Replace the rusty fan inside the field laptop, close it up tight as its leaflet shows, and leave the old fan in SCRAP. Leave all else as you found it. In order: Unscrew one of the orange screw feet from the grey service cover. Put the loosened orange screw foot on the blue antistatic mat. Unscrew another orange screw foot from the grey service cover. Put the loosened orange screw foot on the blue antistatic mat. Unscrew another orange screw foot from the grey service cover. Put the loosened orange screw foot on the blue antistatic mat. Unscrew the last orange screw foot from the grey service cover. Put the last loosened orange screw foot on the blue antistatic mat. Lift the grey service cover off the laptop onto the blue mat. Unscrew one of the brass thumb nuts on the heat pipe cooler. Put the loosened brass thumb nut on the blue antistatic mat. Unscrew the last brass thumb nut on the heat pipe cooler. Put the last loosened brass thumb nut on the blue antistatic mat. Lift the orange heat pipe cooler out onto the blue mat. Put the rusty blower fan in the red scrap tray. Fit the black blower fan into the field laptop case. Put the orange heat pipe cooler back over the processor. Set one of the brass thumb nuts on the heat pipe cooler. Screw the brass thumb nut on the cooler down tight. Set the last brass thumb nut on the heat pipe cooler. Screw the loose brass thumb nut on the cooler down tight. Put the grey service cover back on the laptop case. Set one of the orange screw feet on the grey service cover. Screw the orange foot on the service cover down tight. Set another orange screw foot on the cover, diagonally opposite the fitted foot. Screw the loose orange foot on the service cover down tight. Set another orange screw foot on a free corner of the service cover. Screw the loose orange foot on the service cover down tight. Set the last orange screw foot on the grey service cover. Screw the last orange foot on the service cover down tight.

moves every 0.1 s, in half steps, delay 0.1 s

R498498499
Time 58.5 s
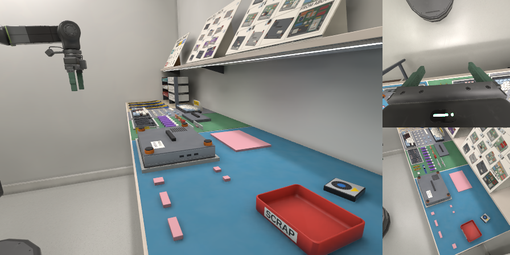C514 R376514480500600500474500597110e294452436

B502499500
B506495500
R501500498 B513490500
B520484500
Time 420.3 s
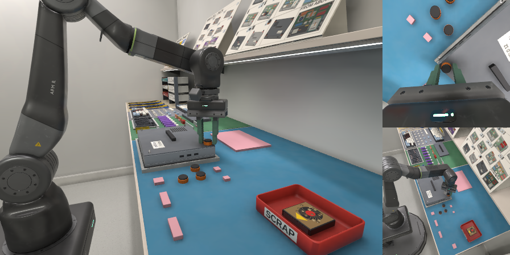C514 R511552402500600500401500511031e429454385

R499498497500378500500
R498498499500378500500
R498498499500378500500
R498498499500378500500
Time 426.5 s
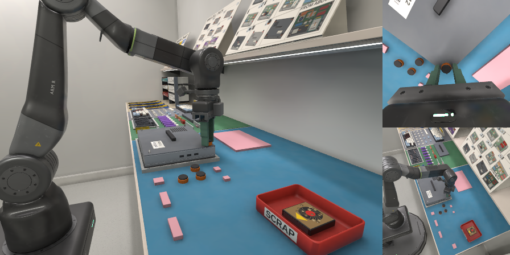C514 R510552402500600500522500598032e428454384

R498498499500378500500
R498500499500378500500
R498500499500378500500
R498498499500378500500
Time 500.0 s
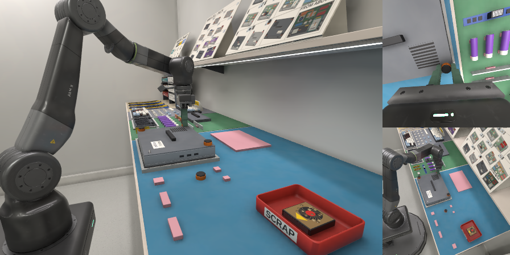C514 R490552463500600500504500600025e425459407

R501498498501622498500
R501498498500622500500
R501498498500622500500
R499498497500622500500
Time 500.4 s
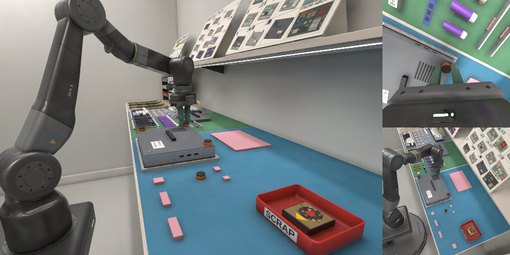C514 R490552463500600500580500560025e425459407

R499498497500622500500
R499498497500622500500
R499498497500614500500
R499498497500574500500
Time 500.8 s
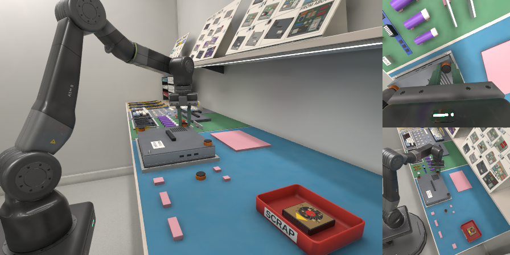C514 R491552463500600500597500475025e425459407

hold
hold
hold
R499498497500494500510
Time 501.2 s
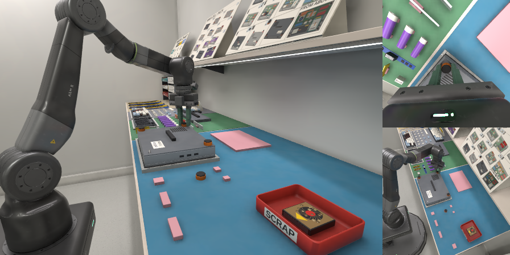C514 R491552463500600500589500455025e425459407

R499498497500482500507
R499498497500442500500
R499498497500402500500
R499498497500382500500
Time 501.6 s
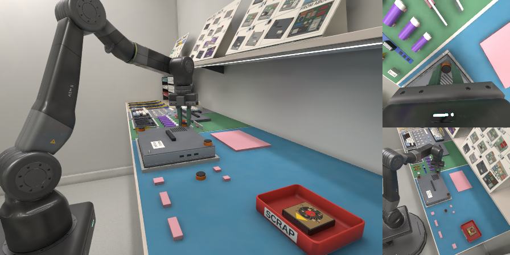C514 R491552463500600500600500493032e425459407

R499498497500378500500
R499498497500378500500
R499498497500378500500
R499498497500378500500
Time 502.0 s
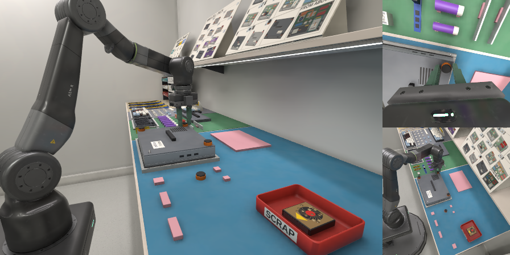C514 R491552463500600500568500573032e425459407

R499498497500378500500
R498498499500378500500
R498498499500378500500
R499498497500378500500
